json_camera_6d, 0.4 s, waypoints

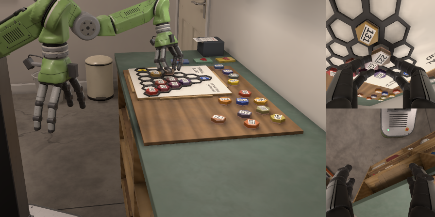R -253 13 973, -2 92 40, 31 -38 87, 126, tips 18 -74 147, 18 74 147, -18 74 147, -18 -74 147. L 33 -162 1589, 20 97 14, 76 -25 60, 38, tips 18 27 146, 18 -27 147, -18 -22 146, -18 22 146. Base. Camera 554, 2 -92 -40
{"right": {"position": [-0.253, 0.013, 0.973], "rotation": [-0.951, -0.139, 0.277, 0.310, -0.377, 0.873], "gripper": 0.126, "thumb": [0.018, -0.074, 0.147], "index": [0.018, 0.074, 0.147], "middle": [-0.018, 0.074, 0.147], "ring": [-0.018, -0.074, 0.147]}, "left": {"position": [0.033, -0.162, 1.589], "rotation": [-0.620, 0.015, 0.784, 0.757, -0.250, 0.603], "gripper": 0.038, "thumb": [0.018, 0.027, 0.146], "index": [0.018, -0.027, 0.147], "middle": [-0.018, -0.022, 0.146], "ring": [-0.018, 0.022, 0.146]}, "base": [0.000, 0.000, 0.000]}

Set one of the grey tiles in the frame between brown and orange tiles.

{"right": {"position": [-0.254, 0.014, 0.973], "rotation": [-0.951, -0.138, 0.278, 0.310, -0.378, 0.873], "gripper": 0.126, "thumb": [0.018, -0.074, 0.147], "index": [0.018, 0.074, 0.147], "middle": [-0.018, 0.074, 0.147], "ring": [-0.018, -0.074, 0.147]}, "left": {"position": [0.033, -0.161, 1.588], "rotation": [-0.620, 0.014, 0.784, 0.757, -0.250, 0.603], "gripper": 0.024, "thumb": [0.018, 0.024, 0.146], "index": [0.018, -0.022, 0.146], "middle": [-0.018, -0.021, 0.146], "ring": [-0.018, 0.021, 0.146]}, "base": [0.000, 0.000, 0.000]}
